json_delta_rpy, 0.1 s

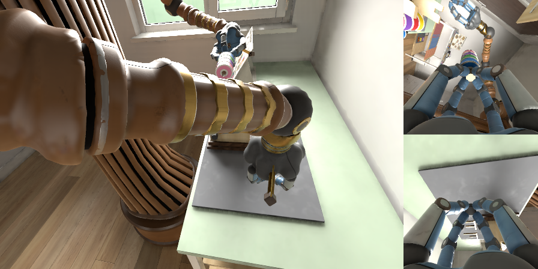R 566 -340 141, 7 29 -96, -58 79 20, 20, tips 0 -19 179, 19 0 179, 0 20 179, -20 0 179. L 440 35 339, -4 -100 -2, 96 -5 26, 16, tips 0 17 178, 17 0 178, 0 -18 178, -18 0 179. Base. Camera 470 -690 602, -17 73 -66, 99 13 -11

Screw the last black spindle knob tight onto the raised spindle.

{"right": {"position": {"x": -8.4, "y": 10.0, "z": 11.7}, "rotation": {"roll": 5.0, "pitch": -1.2, "yaw": 0.8}, "grip": 0.02}, "left": {"position": {"x": -0.1, "y": -0.4, "z": 0.0}, "grip": 0.01}}
